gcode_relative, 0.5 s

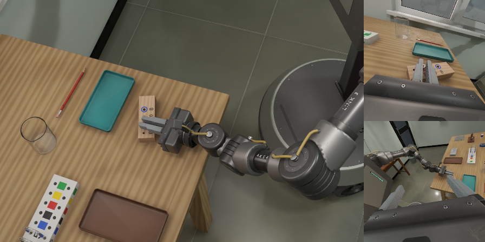R 442 -188 415, 7 91 -40, 99 -11 -8, 110. L 686 118 50, 75 -62 -21, -64 -77 -1, 9. Camera 657 813 1378, -4 -45 -89, -95 29 -10

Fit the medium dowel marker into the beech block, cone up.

T2 G91 G1 X0.0 Y-0.4 Z-5.4 A0.0 B0.0 C0.0 S0.5
